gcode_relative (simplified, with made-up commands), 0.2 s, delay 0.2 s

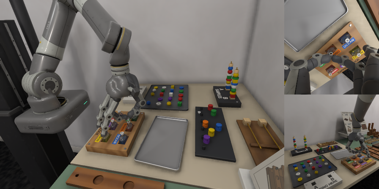R 435 -66 73, -3 -2 -100, -78 -63 3, 0, tips 0 -14 158, 30 100 173, 0 9 160, -30 100 174. Base. Camera 606 -521 391, -20 88 -43, 98 17 -11

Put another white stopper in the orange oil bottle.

G91 G1 X0.1 Y-0.2 Z-4.3 A0.0 B0.0 C0.0 S0.0
